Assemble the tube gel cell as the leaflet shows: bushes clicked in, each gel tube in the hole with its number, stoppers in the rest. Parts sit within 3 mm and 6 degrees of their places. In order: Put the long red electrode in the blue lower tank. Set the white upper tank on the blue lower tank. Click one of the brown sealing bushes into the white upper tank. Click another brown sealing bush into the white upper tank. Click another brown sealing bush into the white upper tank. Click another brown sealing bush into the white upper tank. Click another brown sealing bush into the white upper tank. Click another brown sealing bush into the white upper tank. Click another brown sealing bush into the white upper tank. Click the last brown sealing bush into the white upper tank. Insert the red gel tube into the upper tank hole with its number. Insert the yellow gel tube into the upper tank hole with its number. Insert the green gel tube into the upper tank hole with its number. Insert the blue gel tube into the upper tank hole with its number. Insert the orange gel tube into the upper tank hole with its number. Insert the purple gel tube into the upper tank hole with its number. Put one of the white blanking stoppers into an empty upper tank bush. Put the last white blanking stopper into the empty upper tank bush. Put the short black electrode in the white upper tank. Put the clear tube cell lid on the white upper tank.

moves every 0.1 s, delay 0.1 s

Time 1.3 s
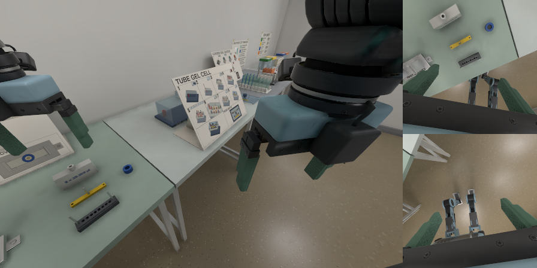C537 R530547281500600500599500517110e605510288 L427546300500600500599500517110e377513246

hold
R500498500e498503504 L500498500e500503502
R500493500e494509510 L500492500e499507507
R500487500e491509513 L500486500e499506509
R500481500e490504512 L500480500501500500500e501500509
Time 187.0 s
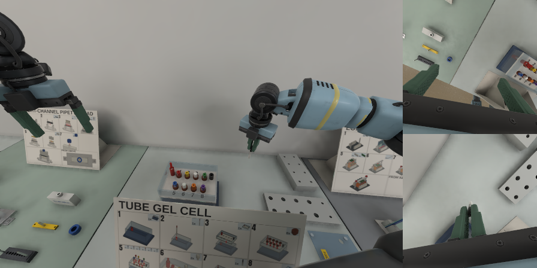C537 R546592346506600507572500430007e610537300 L408554324500600500599500517110e375525260

R440485474500518500500
R441487474500518500500e456485516
R444495474501517500500
R450506477501516500500
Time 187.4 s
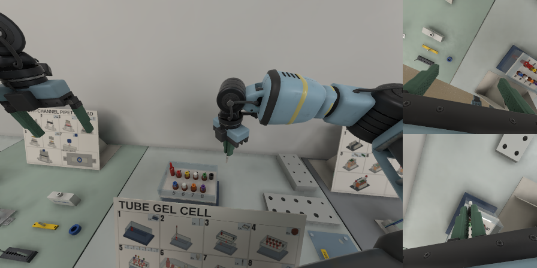C537 R520586334509599505551500414007e593532308 L408554324500600500599500517110e375525260

R469521486500510500500
R487528495500504501500
R498521499500501501500
hold
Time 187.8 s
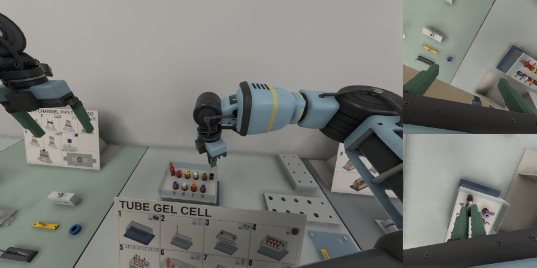C537 R509595329509600504540500408007e580534312 L408554324500600500599500517110e375525260

R500500500
hold
R500501501
R501505501
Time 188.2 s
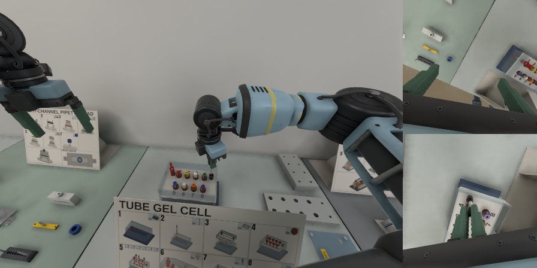C537 R509595329509600504540500408007e580535312 L408554324500600500599500517110e375525260

R501509501
R501513501
R500515501
R500515500
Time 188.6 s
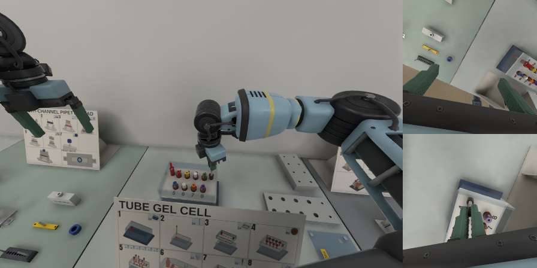C537 R509599329509600504540500408007e580537313 L408554324500600500599500517110e375525260

R500511500
R500506500
hold
hold
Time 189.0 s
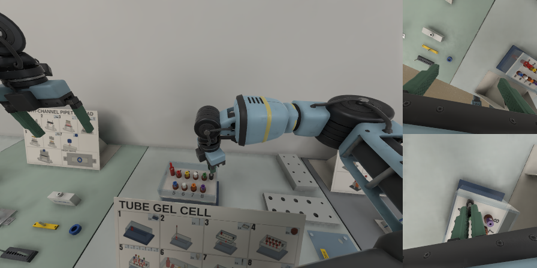C537 R509603330509600504540501408007e580539313 L408554324500600500599500517110e375525260

hold
R500503500500500500523
hold
hold
hold
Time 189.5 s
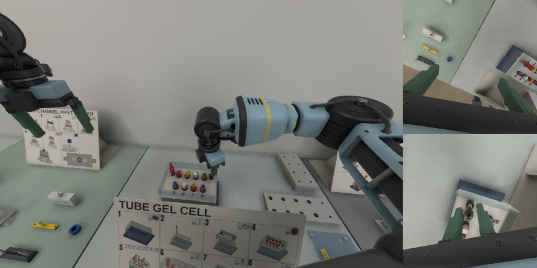C537 R509604329509599504540500408030e580539313 L408554324500600500599500517110e375525260

R500491500
R500478500e501485498
R500464500
R500454499
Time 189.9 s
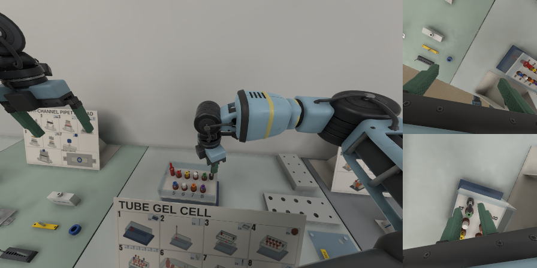C537 R509597329509599505540501408030e580537312 L408554324500600500599500517110e375525260

R500448499
R500447500
R499451500
R499459500
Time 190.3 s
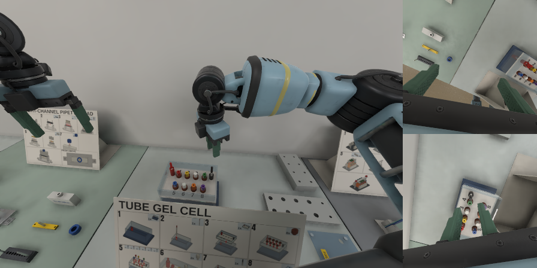C537 R509575329509599505540501408030e580527310 L408554324500600500599500517110e375525260

R500472499
R500487499
hold
hold
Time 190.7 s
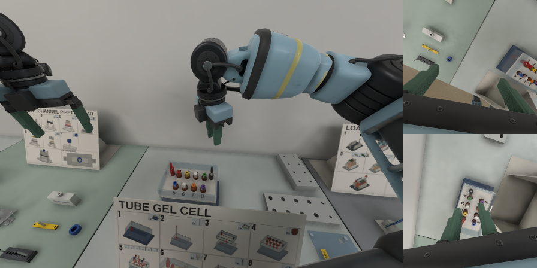C537 R509566329509599505540501408030e579521309 L408554324500600500599500517110e375525260

hold
hold
hold
B499501498
B494506493
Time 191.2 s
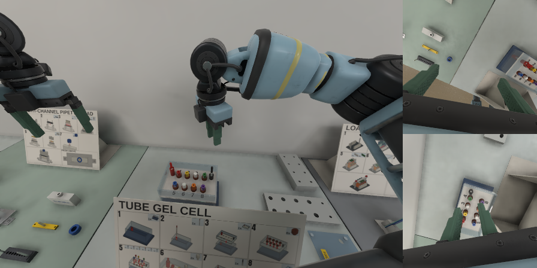C537 R509566329509599505540501408030e579521309 L408554324500600500599500517110e375525260

R500500500 B488514486
B482521479
R497498497500500500500 B478527473
R498499498 B474531468
